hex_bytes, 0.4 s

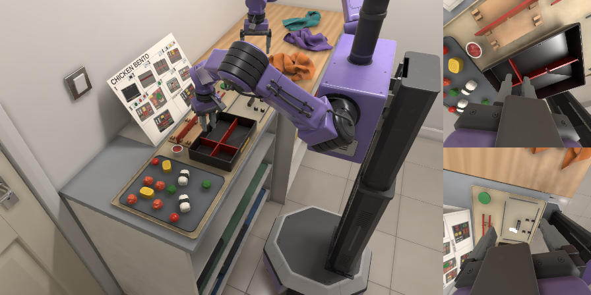R 113 634 1247, -1 100 0, 100 1 -6, 94. L -80 739 890, 0 100 0, 89 0 45, 24. Base. Camera 850, -3 69 72, 100 4 0

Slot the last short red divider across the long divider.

80080080080080080000096C6FD80F7F47F4B7DBE9800800800
